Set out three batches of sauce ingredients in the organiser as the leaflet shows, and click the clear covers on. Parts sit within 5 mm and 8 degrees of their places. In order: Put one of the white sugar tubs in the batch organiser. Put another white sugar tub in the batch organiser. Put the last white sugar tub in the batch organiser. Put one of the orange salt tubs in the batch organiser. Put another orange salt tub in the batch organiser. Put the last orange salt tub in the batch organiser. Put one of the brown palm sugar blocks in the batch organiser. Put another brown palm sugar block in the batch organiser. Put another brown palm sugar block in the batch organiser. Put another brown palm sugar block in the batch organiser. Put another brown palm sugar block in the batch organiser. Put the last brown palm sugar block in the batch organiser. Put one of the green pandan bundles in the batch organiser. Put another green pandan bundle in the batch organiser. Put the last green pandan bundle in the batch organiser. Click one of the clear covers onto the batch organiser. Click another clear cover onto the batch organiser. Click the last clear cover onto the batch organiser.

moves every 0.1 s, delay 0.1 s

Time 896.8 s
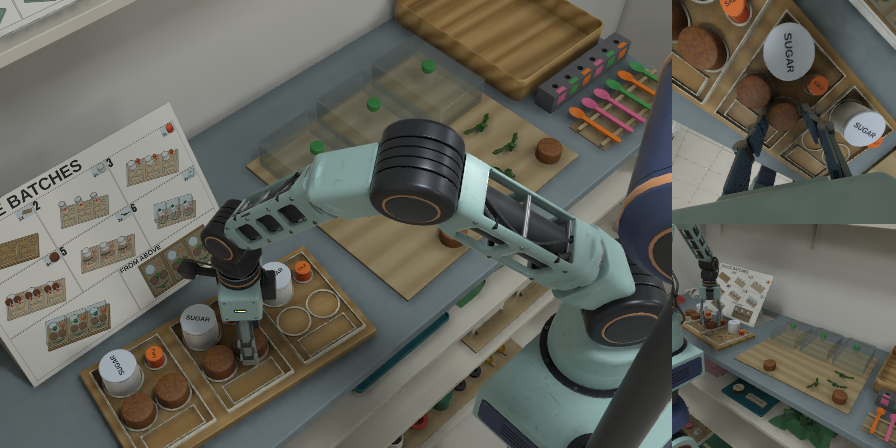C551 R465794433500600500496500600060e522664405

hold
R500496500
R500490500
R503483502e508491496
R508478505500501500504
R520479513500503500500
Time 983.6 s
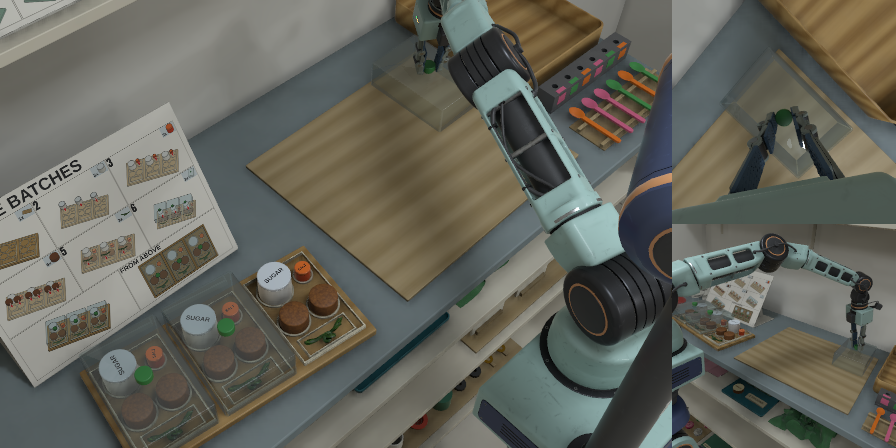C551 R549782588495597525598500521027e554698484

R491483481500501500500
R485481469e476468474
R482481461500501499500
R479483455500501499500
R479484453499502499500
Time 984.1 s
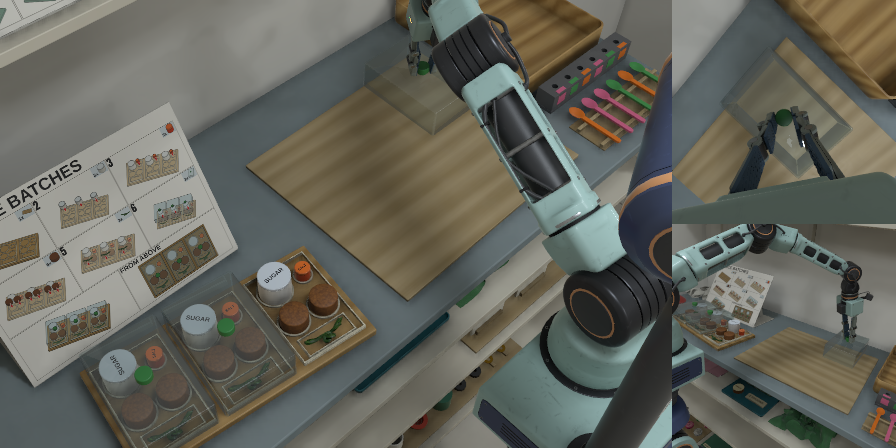C551 R541773571495596527598500520027e543679469

R478486451
R478487451499501500500
R478487451499502500500e486476458
R478488451e487480459
R477490452499501499500
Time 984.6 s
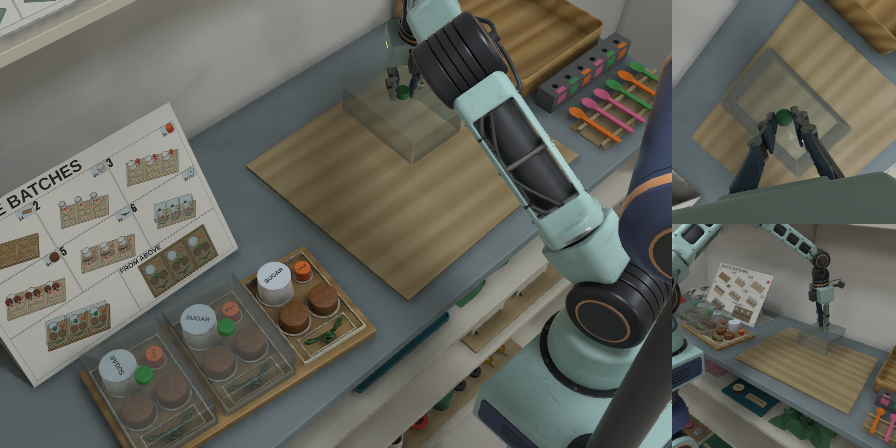C551 R530767547495596526599500517027e535664446

R478490451499502499500
R478490451
R477490451499501500500
R477491451500502500500
R477492451e499491457
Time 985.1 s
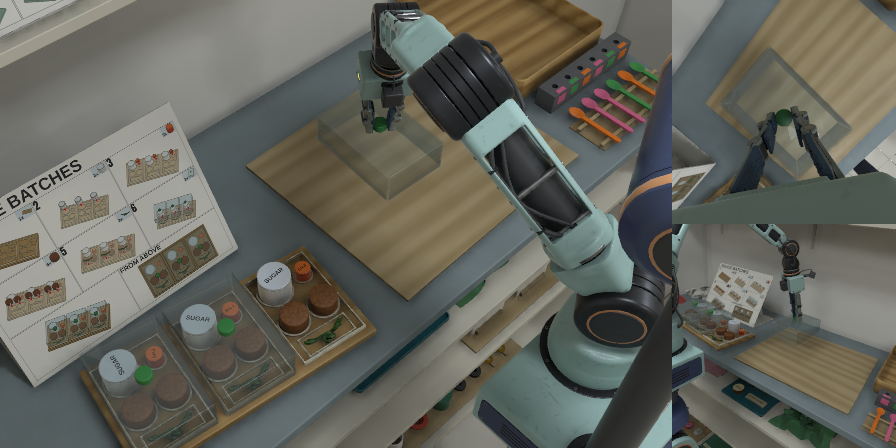C551 R518762520496596526599500514027e535654422

R477493451499501499500
R477494451499502499500
R477494451
R478495451500501500500
R478497450500502500500
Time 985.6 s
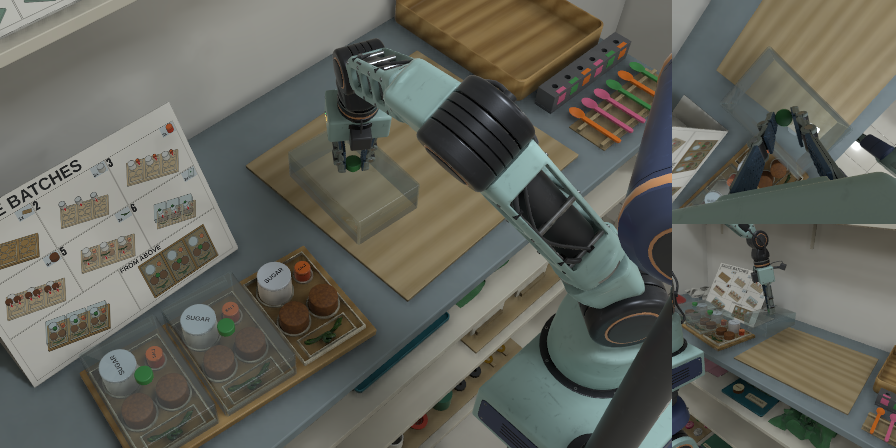C551 R505759492497596526599500511027e537650400

R478498451e504501464
R477500451499501500500e503504465
R477502451499501500500
R478507451499502500500
R479512453
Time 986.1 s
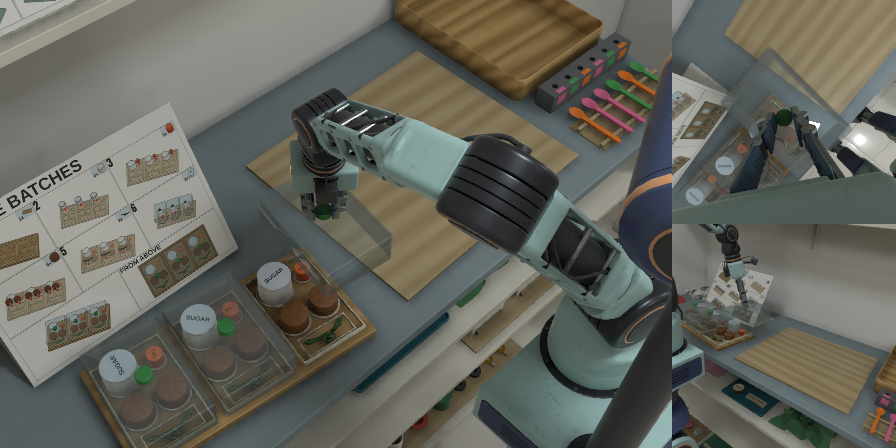C551 R493759465498597526600500508027e539653381

R484521466500501500500
R490528478
R496529490
R499524497
R501516500e491507501
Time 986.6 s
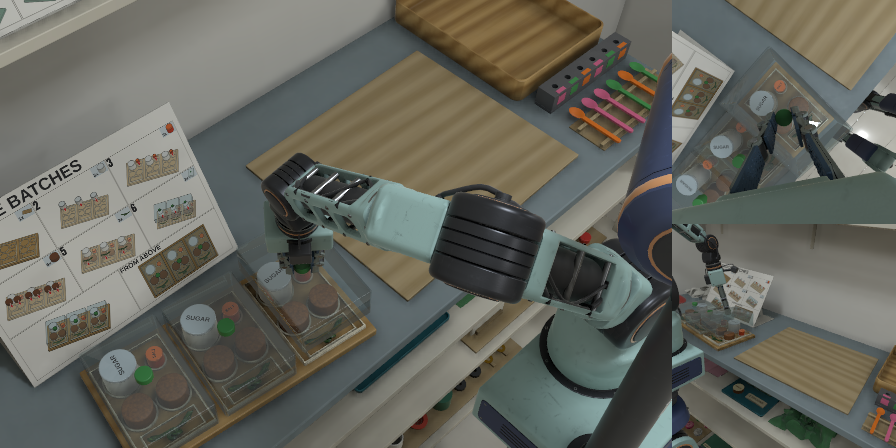C551 R487772451499597526600499507027e534659376

R500510500
R500504500
hold
hold
hold
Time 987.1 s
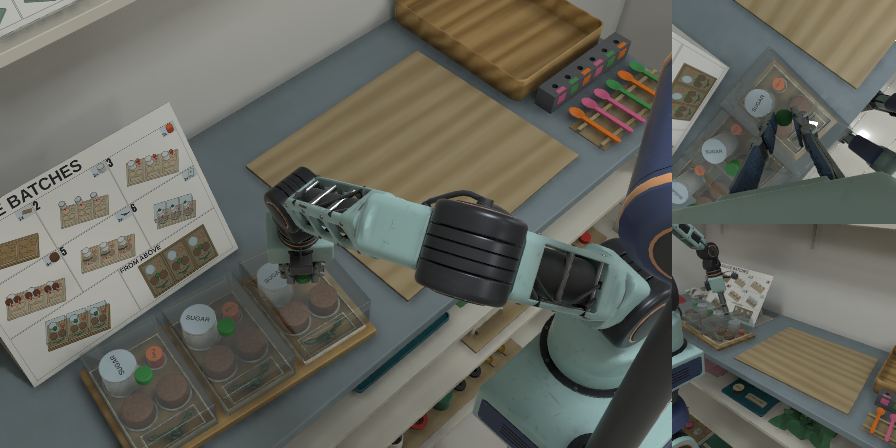C551 R487776451499597526600500507027e533660376

hold
R500501500
R500504499
R500507499
R500509499
R500509499
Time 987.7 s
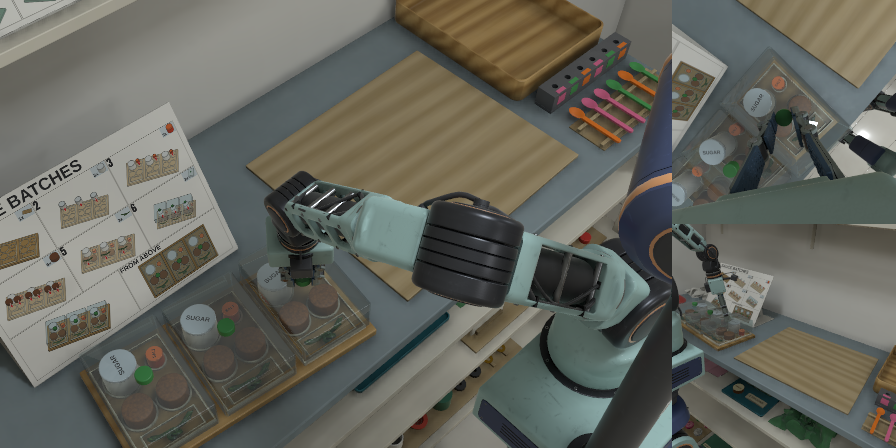C551 R487779451499597526600499507027e531661376

R500508500500500501500
R500505500
R500503500
hold
hold
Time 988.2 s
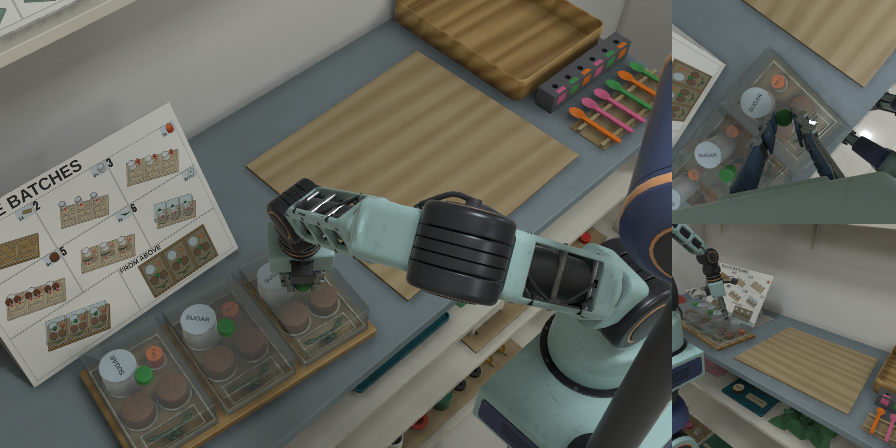C551 R486781451498597526600500507027e530662377

R501504499
R501508499
R501511499
R501514499
R501514498
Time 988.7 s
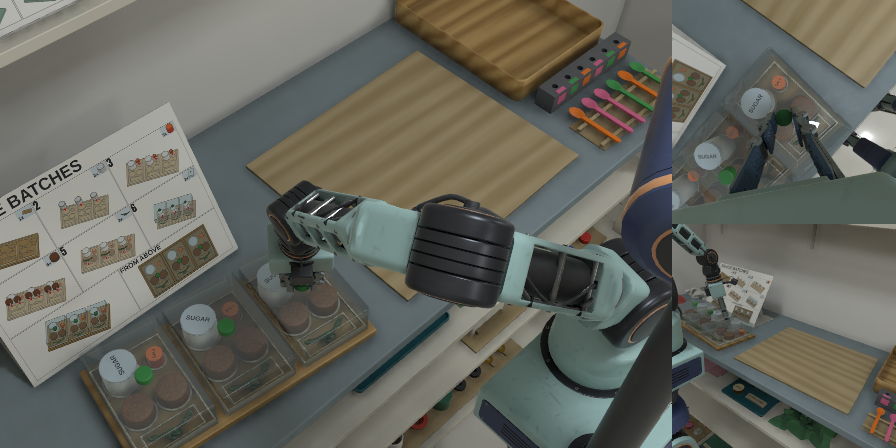C551 R486782451497596527600501507027e530662377

R501513498
R501505498
R501497498
R501495498
hold
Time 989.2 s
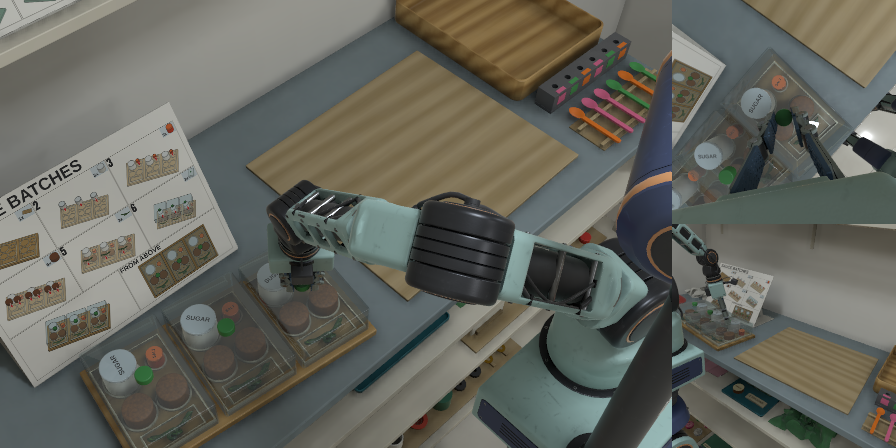C551 R486782451498597526600501507027e531662377

hold
hold
R500496500500500499513
hold
hold
hold
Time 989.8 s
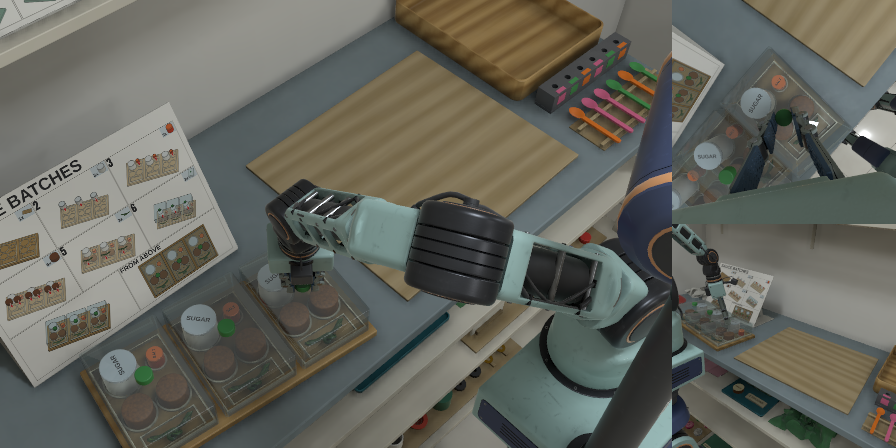C551 R486782451498597525600500507027e530662377

hold
R501500499
hold
R501501500500500500500
R500501500
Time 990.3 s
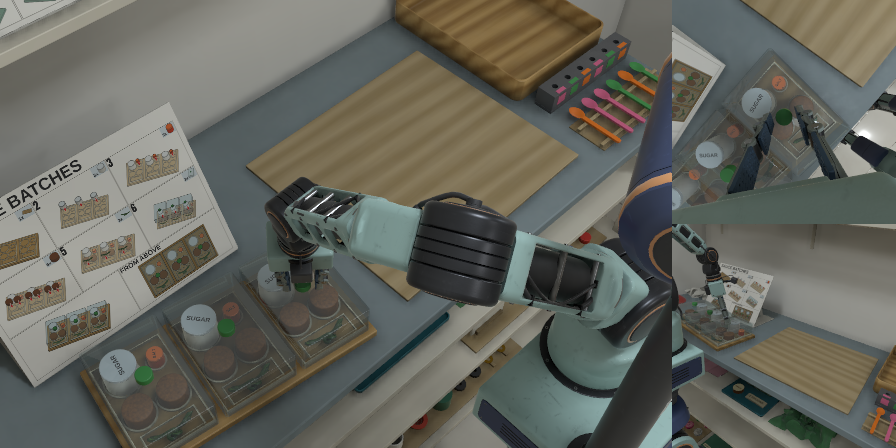C551 R486781451498597526600500507040e531662377

hold
hold
R500496500
R500491500
R500482500
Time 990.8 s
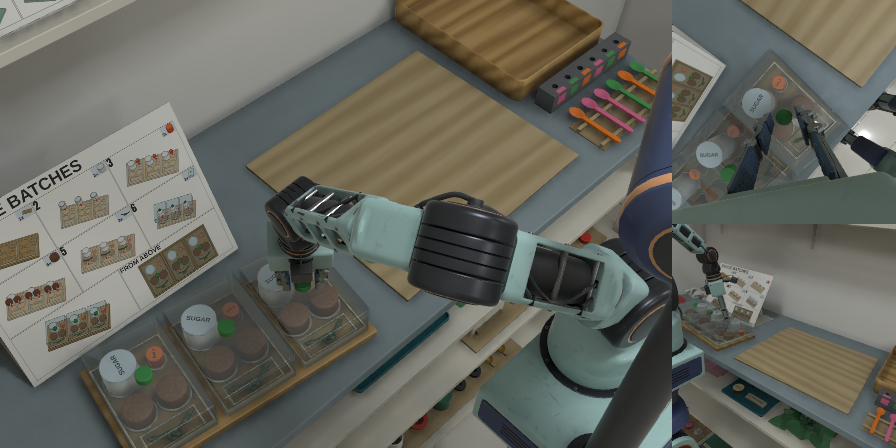C551 R486779451498597526600500507040e532661376

R500474500500500500540
R500465499499500500540e517488496
R501459498498500500540e519486498
R502458496496500500540e520484502
R503462496495500499530e518484506
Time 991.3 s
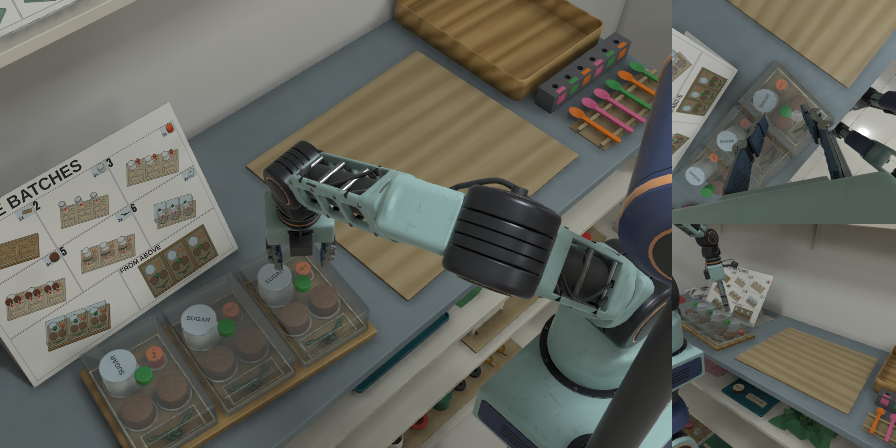C551 R487758450498598522600501507081e541653375

R503469496494500499500e514486509
R504477495494500499500
R503485496495500499500
R502492497496500499500
hold
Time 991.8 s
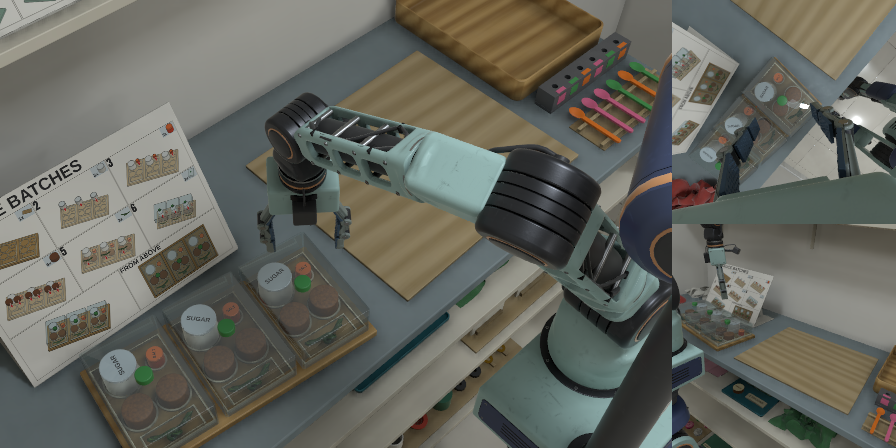C551 R489749448499599513600500507090e547648380

hold
R500500500
hold
hold
hold
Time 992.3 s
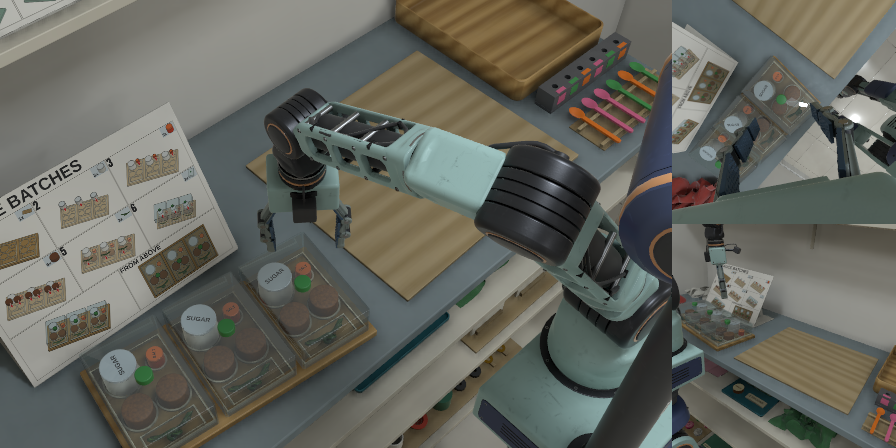C551 R489748448499599513600500507090e547648380

hold
hold
hold
